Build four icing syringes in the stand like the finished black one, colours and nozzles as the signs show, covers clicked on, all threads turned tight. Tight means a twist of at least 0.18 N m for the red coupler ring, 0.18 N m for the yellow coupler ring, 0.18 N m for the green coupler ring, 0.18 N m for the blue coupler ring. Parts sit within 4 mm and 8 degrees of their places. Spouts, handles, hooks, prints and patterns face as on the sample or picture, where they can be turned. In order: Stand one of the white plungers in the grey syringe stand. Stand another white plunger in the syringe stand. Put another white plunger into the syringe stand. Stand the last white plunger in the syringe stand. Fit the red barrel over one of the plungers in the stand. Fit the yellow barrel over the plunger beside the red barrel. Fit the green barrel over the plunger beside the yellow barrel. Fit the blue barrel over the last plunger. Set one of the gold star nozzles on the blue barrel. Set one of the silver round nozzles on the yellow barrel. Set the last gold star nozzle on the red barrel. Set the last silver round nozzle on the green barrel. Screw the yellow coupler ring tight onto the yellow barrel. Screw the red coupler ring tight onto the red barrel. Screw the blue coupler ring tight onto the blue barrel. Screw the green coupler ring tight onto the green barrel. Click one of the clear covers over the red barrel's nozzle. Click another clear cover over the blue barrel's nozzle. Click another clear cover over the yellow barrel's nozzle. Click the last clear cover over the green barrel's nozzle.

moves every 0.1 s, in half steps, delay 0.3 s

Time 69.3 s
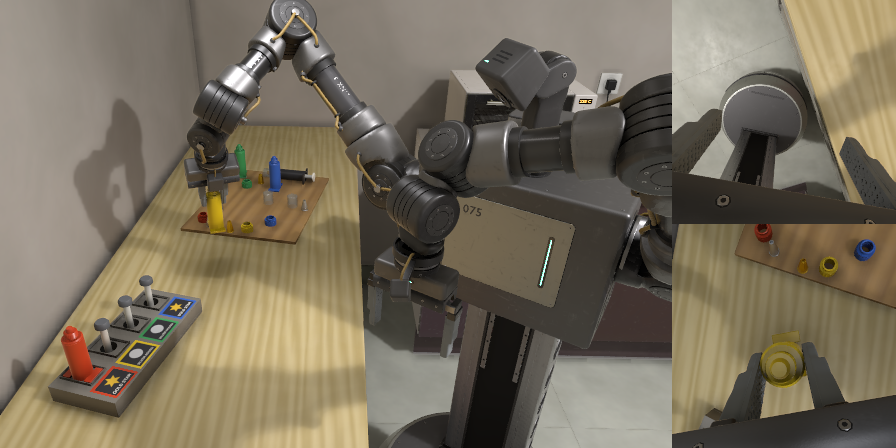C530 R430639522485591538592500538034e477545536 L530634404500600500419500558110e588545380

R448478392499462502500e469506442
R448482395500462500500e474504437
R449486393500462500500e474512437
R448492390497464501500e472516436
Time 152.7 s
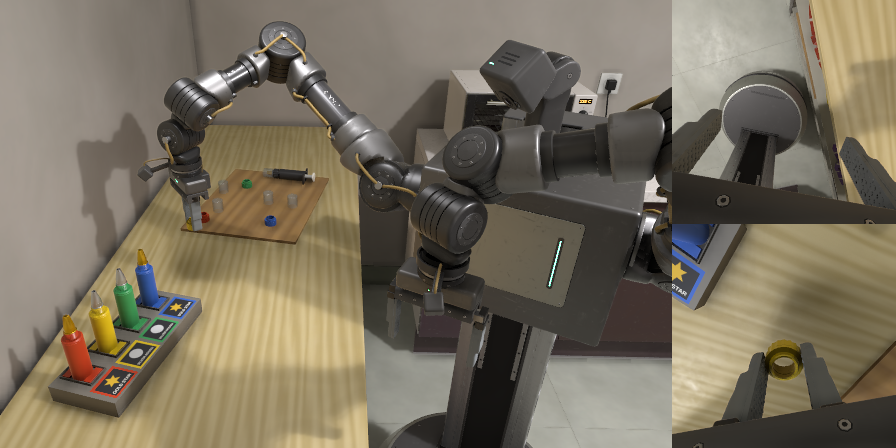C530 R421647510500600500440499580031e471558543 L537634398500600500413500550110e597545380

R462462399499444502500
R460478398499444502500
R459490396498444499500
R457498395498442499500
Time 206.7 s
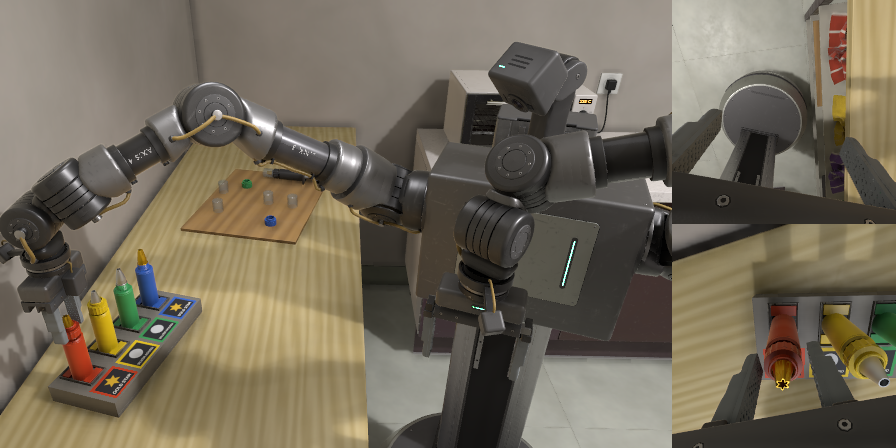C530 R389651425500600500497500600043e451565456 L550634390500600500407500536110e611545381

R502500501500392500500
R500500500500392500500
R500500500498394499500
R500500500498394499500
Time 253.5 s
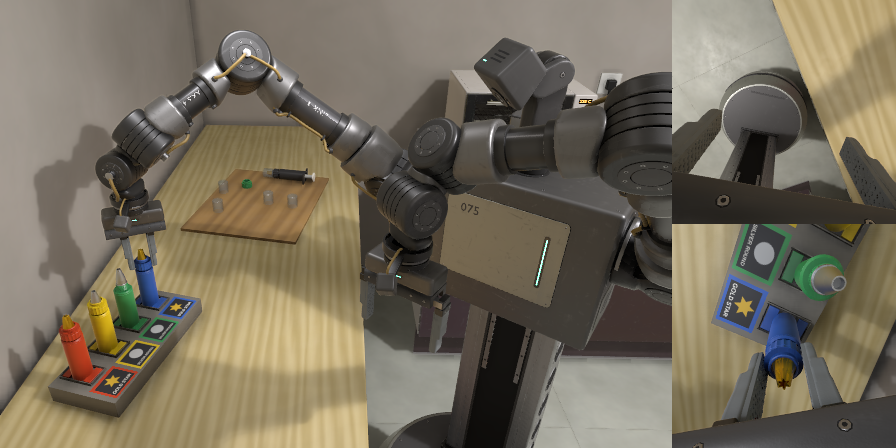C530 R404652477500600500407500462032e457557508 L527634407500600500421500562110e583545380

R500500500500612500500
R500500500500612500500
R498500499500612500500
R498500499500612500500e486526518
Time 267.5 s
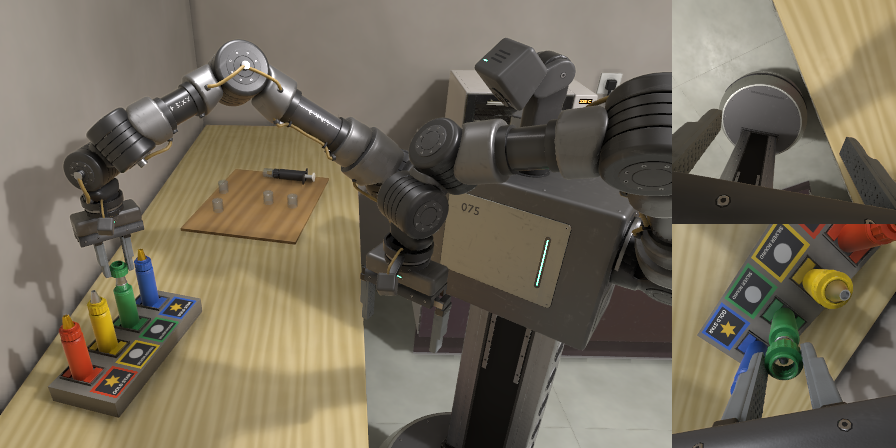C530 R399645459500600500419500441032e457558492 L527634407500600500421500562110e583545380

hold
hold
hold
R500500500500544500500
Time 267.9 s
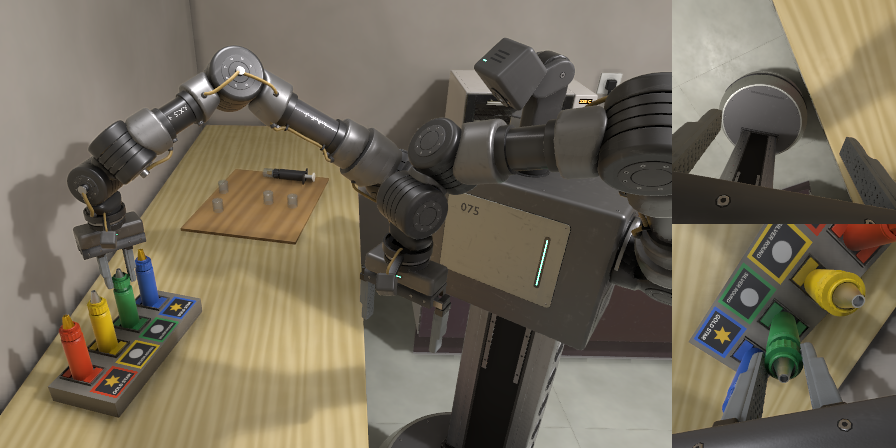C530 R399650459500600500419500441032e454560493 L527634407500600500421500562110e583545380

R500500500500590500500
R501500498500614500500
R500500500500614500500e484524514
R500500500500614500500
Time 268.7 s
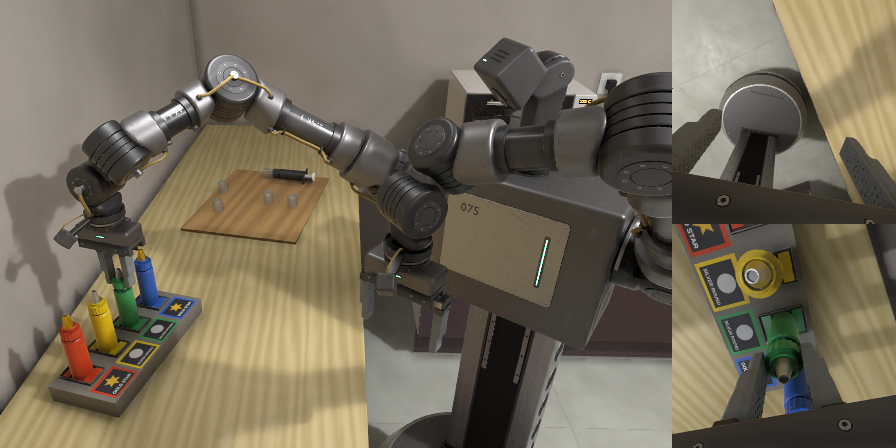C530 R399650459500600500408500539032e451565495 L527634407500600500421500562110e583545380

R498500499500614500500
R498500499500614500500e499504502
R500500500499614502500
R500500500499616502500e500500504
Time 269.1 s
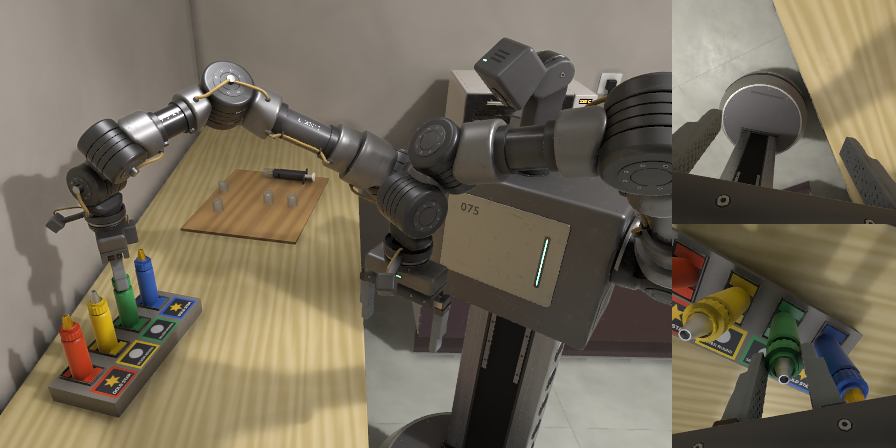C530 R399650459500600500466500594032e449569497 L527634407500600500421500562110e583545380

R500500500499614502500e500496500
R498500499500614500500
R498500499502614501500e499502497
R500500500502614501500e503496499
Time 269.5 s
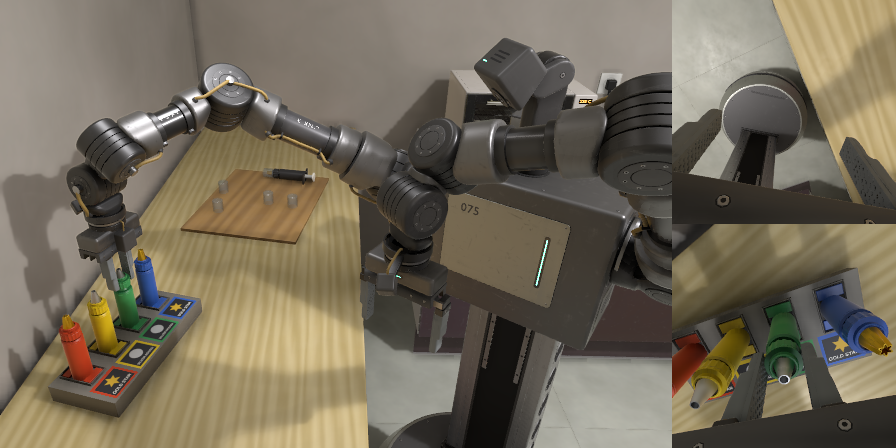C530 R399650459500600500546500589032e448570497 L527634407500600500421500562110e583545380

R500500500501614503500
R500500500499616502500e500500504
R500500500500614500500e503496499
R500500500500614500500
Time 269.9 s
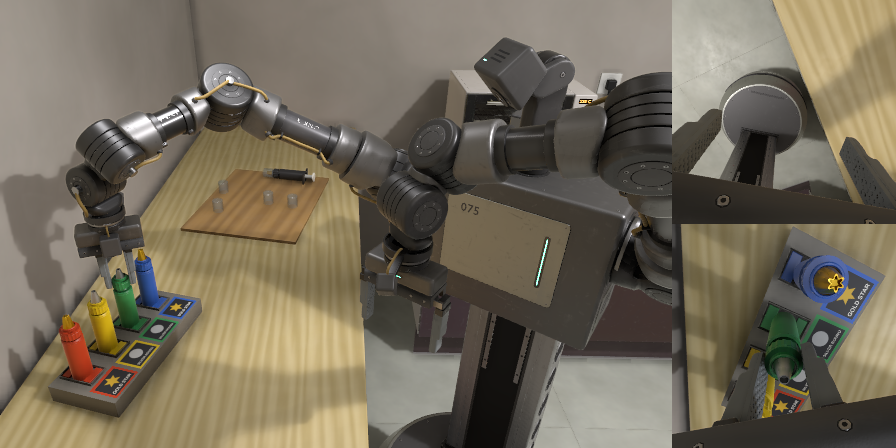C530 R399650459500600500596500527032e448570497 L527634407500600500421500562110e583545380

R500500500500616500500e499502502
R500500500500616500500e503496499
R500500500500606500500
R500500500500568500500
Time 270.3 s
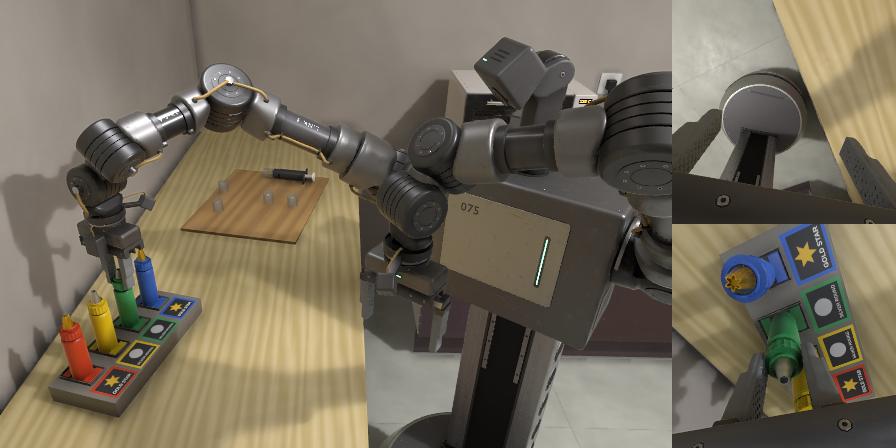C530 R399651459500600500585500447032e448570497 L527634407500600500421500562110e583545380

R500500500500528500500
hold
hold
R500500500500500500511
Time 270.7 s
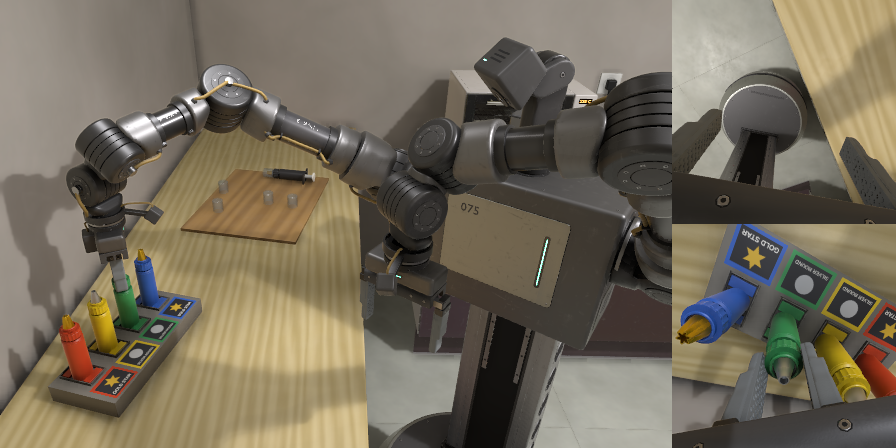C530 R399651459500600500540500408032e448571497 L527634407500600500421500562110e583545380

hold
hold
hold
hold
hold
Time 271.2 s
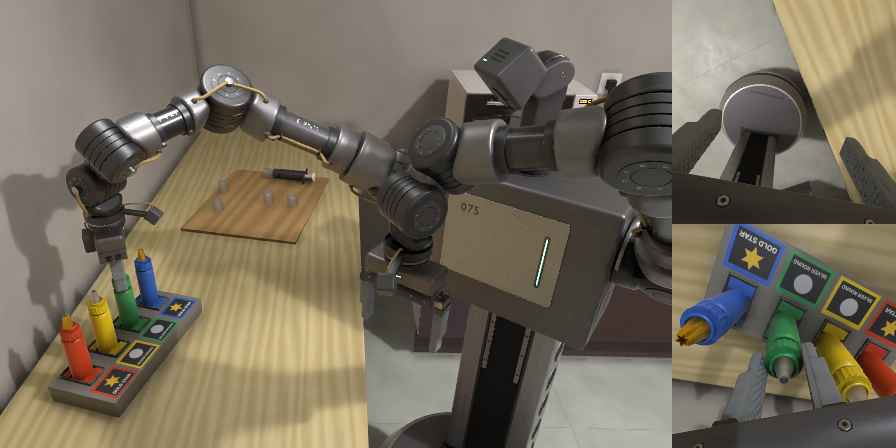C530 R399651459500600500539500408040e448571497 L527634407500600500421500562110e583545380

R502500501500456500500
R500500500500410500500
R501498498500390500500
R501498498500390500500
R502500501500390500500
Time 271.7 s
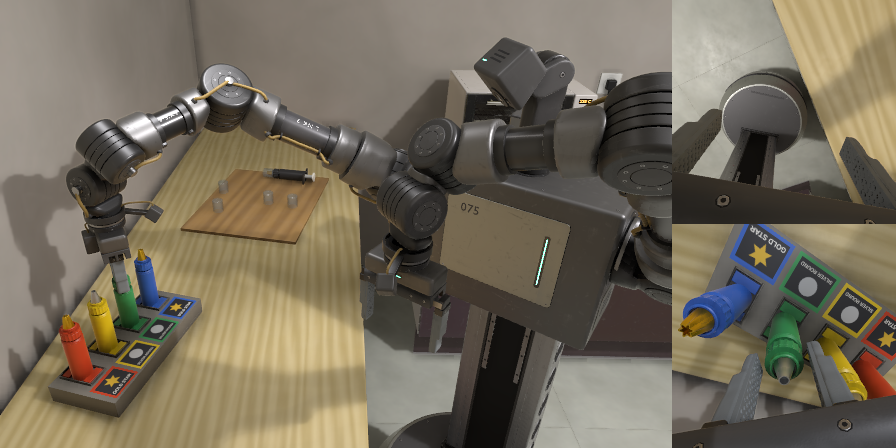C530 R399651459500600500557500418043e448571497 L527634407500600500421500562110e583545380

R500500500500388500500
R500500500500390500500
R500498500500390500500
R500498500499388502500
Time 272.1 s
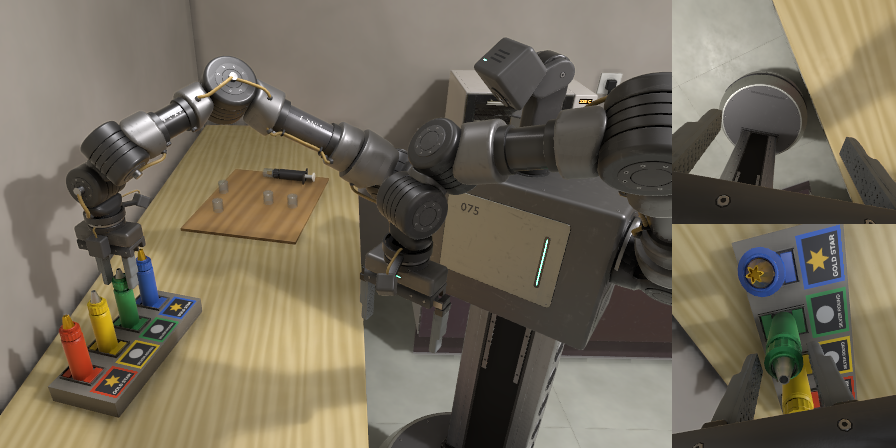C530 R399651459500600500599500483043e450566496 L527634407500600500421500562110e583545380

R502498501499390502500e509486496
R502498501500390500500e503498499
R500500500500388500500e500500500
R500502500500390500500e500500500
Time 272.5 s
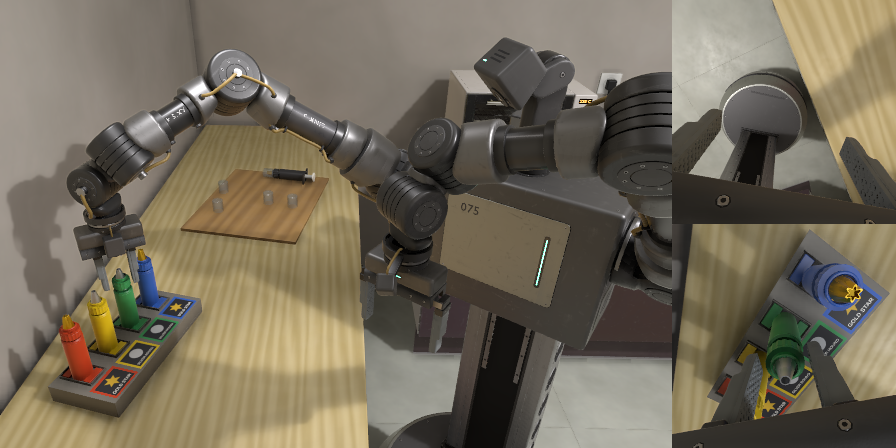C530 R399651459500600500581500559043e453562493 L527634407500600500421500562110e583545380

R500500500500390500500e500500500
R500498500500388500500e498502499
R501498498500388500500e497502501
R500500500500390500500e498500499
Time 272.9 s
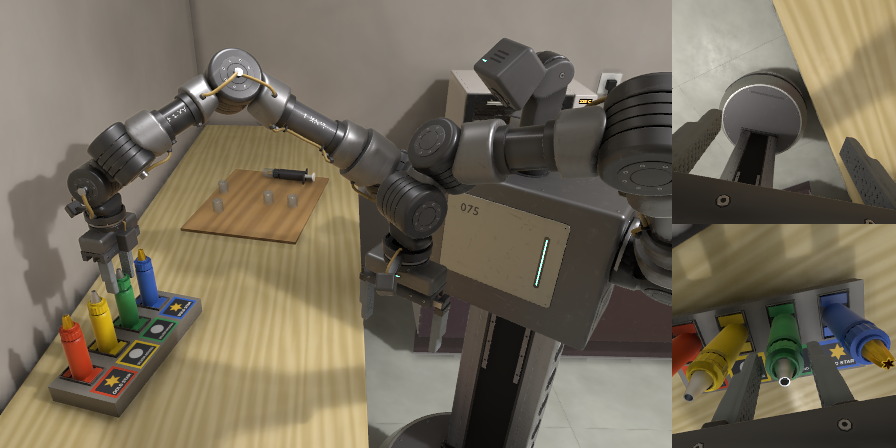C530 R399651459500600500514500599043e454562493 L527634407500600500421500562110e583545381

R500500500500390500500e501498498
R502500501500388500500e501498498
R503498499500388500500e500500500
R500498500500388500500e500500500
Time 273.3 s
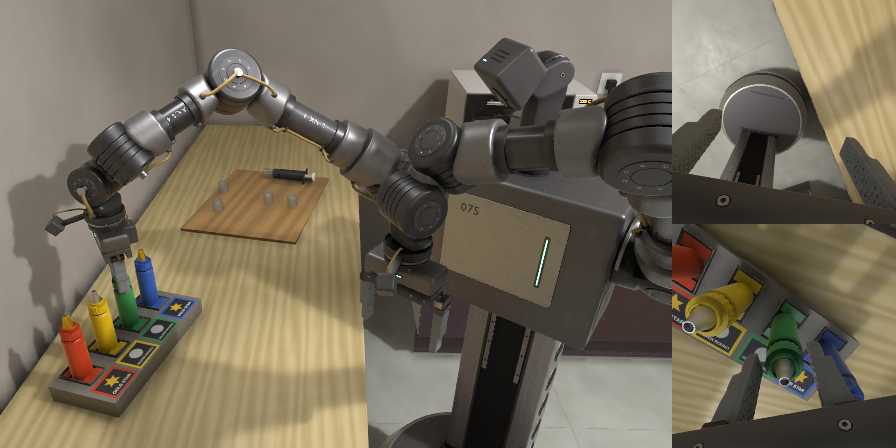C530 R399651459500600500439500579043e453562493 L527634407500600500421500562110e583545380

R500500500500390500500e498502499
R500500500500390500500e500500500
R500500500500396500500e500500500
R500500500500434500500
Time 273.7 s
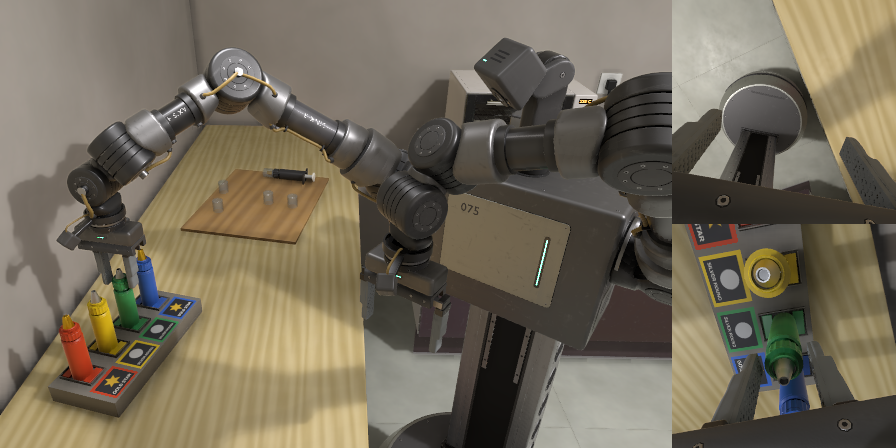C530 R399650459500600500401500511043e454562493 L527634407500600500421500562110e583545380

R502500501500474500500
hold
R500498500500500500460
R500500500500500500460
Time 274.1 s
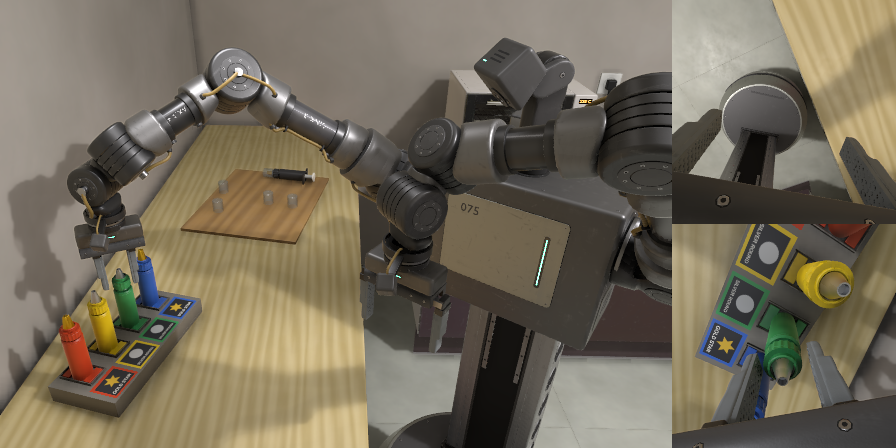C530 R399651459500600500411500454043e454562493 L527634407500600500421500562110e583545380

R500500500500500500460
R500500500500500500463
hold
hold
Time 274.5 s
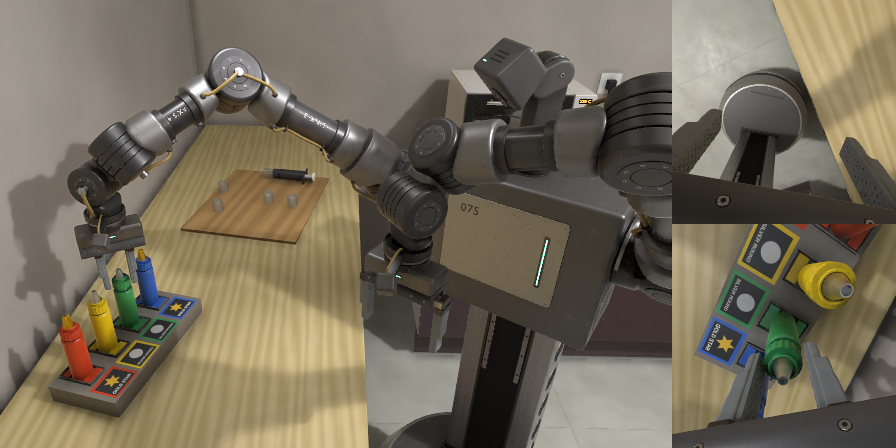C530 R399651459500600500412500453032e454561493 L527634407500600500421500562110e583545380

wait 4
R500500500500544500500
R500500500500590500500
R500500500500610500500
R500500500500610500500e485524512
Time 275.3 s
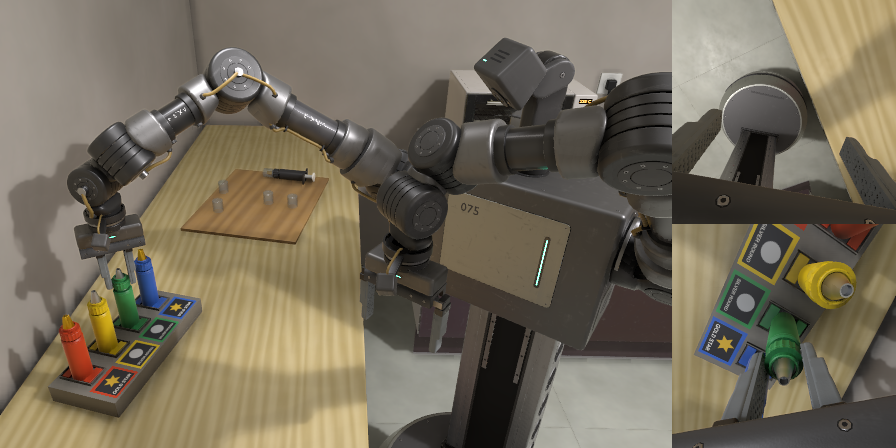C530 R399651459500600500410500456032e454561493 L527634407500600500421500562110e583545380

R501500498500612500500
R501500498500612500500
R501500498500610500500
R500500500499610502500
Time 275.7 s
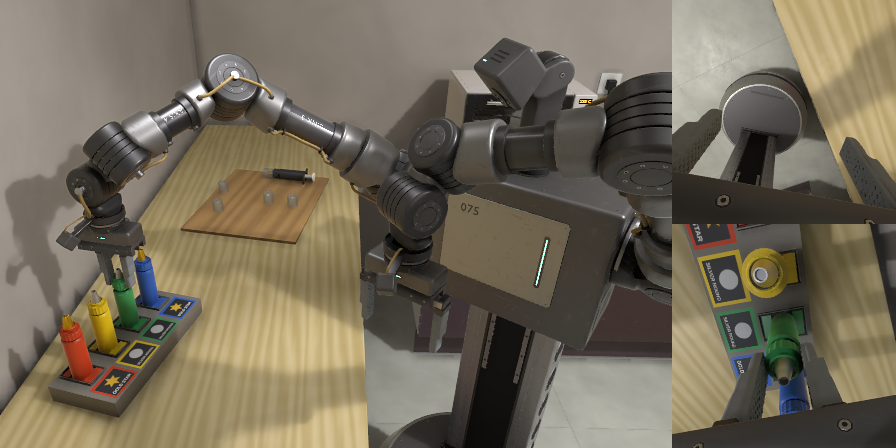C530 R399651459500600500405500531032e451565495 L527634407500600500421500562110e583545380

R500500500499610502500
R500500500500612500500
R500500500500612500500e499504502
R501500498499610502500e503494504
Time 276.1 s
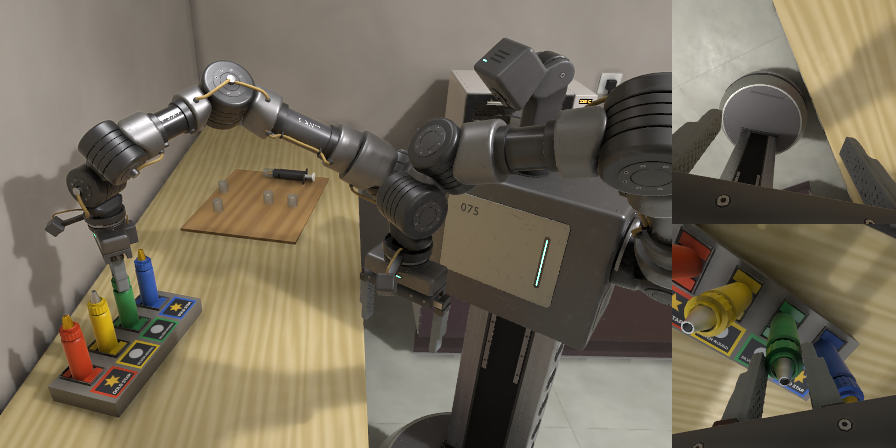C530 R399651459500600501456499590032e449569497 L527634407500600500421500562110e583545380

R501500498499610502500
R500500500499610502500e499500502
R498500499500612500500
R498500499500612500500e500500500
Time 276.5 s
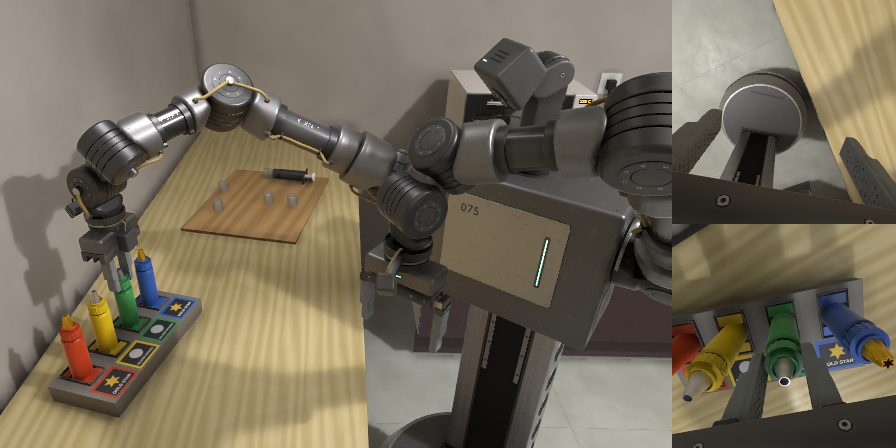C530 R399651459500600501534499594032e448570497 L527634407500600500421500562110e583545380

R500500500499612502500e501496503
R500498500499612502500
R500498500499610502500e500500504
R498500499500612500500e503494499
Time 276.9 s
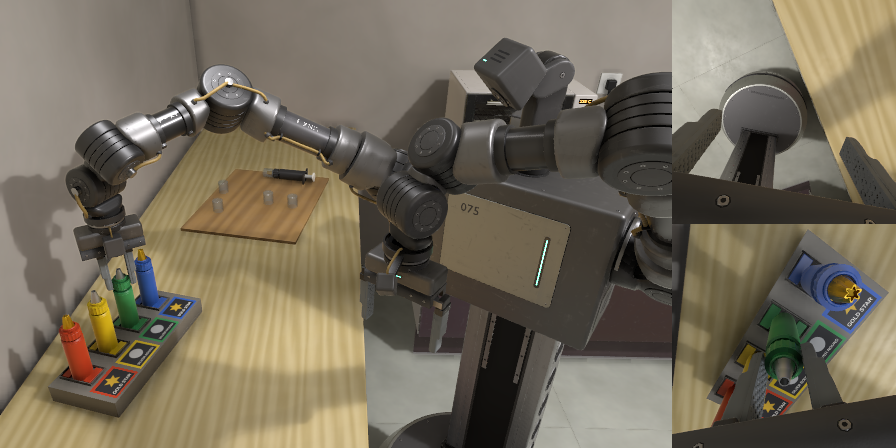C530 R399651459501600500591499541032e448571497 L527634407500600500421500562110e583545380

R498500499500610500500
R500500500502612501500e499504502
R500500500501610503500e501498503
R500500500499604502500
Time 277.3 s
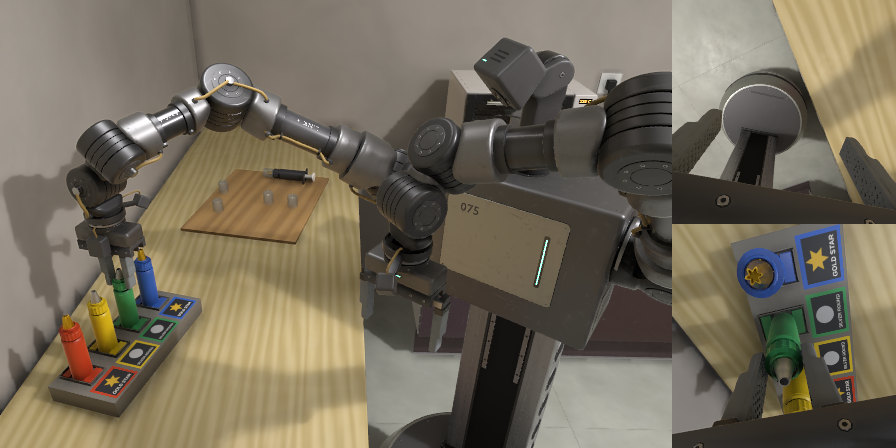C530 R399651459500600500593500463032e448570497 L527634407500600500421500562110e583545380

R500500500500566500500
R499500502500526500500
hold
hold
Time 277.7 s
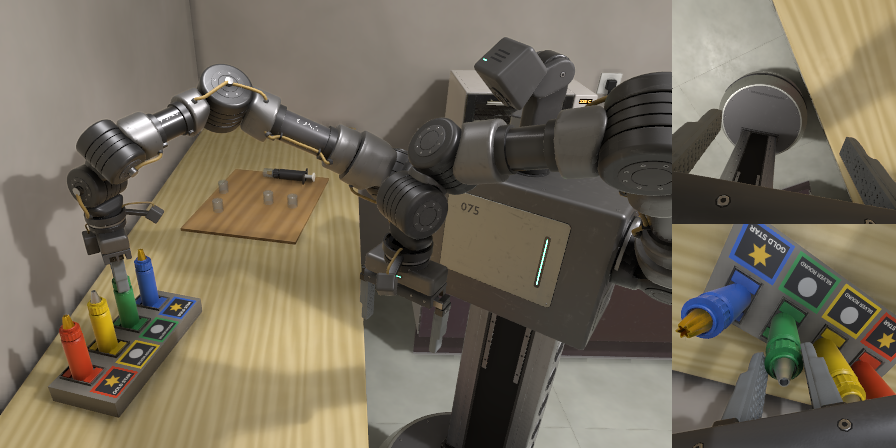C530 R399651459500600500544500410032e448571498 L527634407500600500421500562110e583545380

hold
R500498500502500501511
hold
hold
hold
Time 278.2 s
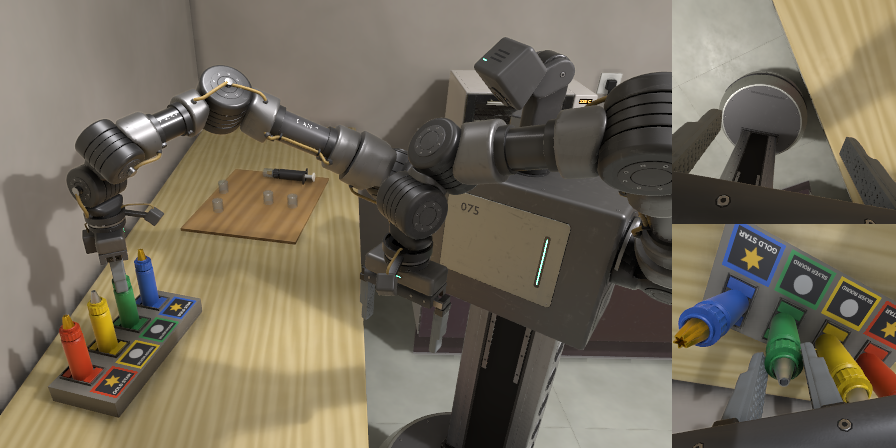C530 R399651459500600500539500408032e448572498 L527634407500600500421500562110e583545380

hold
hold
R500500500500456500500
R500500500500412500500
R501500498500390500500
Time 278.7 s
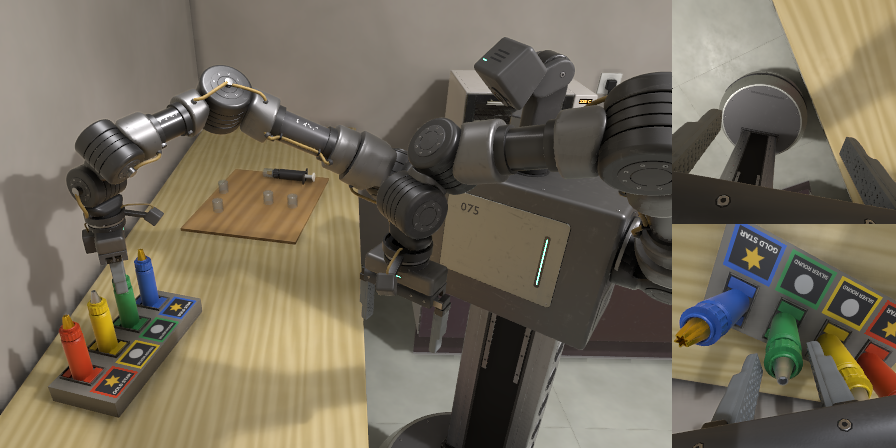C530 R399651459500600501539501408043e448571497 L527634407500600500421500562110e583545380

R501498498500390500500
R502500501500390500500
R500498500500390500500
R500500500500390500500
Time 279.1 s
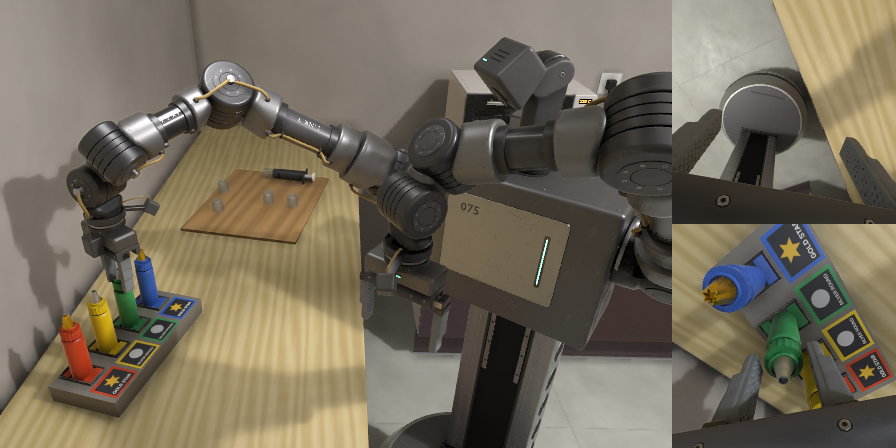C530 R399651459500600501584501446043e449569497 L527634407500600500421500562110e583545380

R500500500500390500500
R500498500500388500500
R502498501500390500500e509488491
R502498501500390500500e504494497
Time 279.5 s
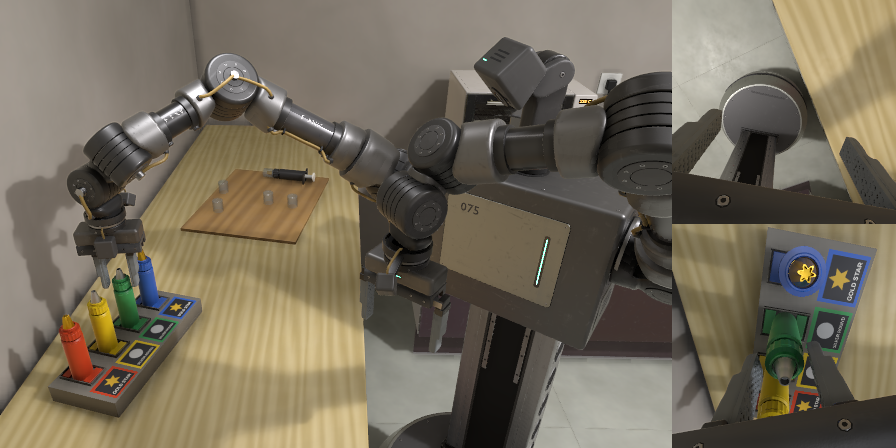C530 R399651459500600500597500523043e451565495 L527634407500600500421500562110e583545380

R500500500500388500500e500500500
R500500500500388500500e500500500
R500500500500388500500e501500498
R500498500500390500500e501498498
